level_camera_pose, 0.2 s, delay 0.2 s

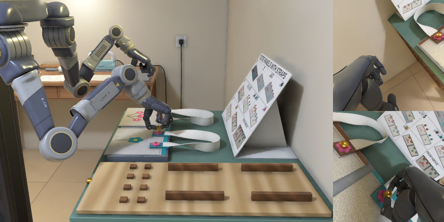R -32 434 1139, 0 100 0, 95 0 30, 5, tips 18 32 106, 18 60 108, 6 45 62, -10 43 56, -22 42 51. L -118 345 1599, 0 100 0, -100 0 5, 30, tips 16 -16 107, 16 -78 108, 6 -44 74, -10 -40 66, -21 -39 60. Base. Camera 473, 0 30 95, 100 1 0
R492608535500600500595500530005t500500500i500500500m500500500r500500500l500500500 L470586650500600500400500505030t500500500i500500500m500500500r500500500l500500500 B500500500

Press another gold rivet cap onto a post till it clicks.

R491611535500600500595500530000t500505497i501493496m500499501l501499501 Lt500501500m500500499
